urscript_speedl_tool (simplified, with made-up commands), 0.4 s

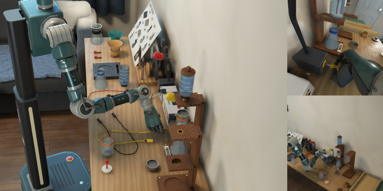R 149 1387 1576, 44 90 2, 10 -3 -99, 2, tips 18 34 106, 18 57 108, 7 45 63, -10 43 56, -22 42 51. Base. Camera 2175, 2 59 80, 100 -4 0

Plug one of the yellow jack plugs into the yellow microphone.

speedl(in_tool([0.004, -0.001, 0.002, 0.00, 0.00, 0.00]), a=5)
rq_move(255)
set_thumb([0.001, 0.005, -0.002])
set_index([-0.001, -0.003, -0.002])
set_middle([0.000, 0.000, 0.000])
set_ring([0.000, 0.000, 0.000])
set_little([0.000, 0.000, 0.000])
set_base([0.000, 0.000, 0.000])
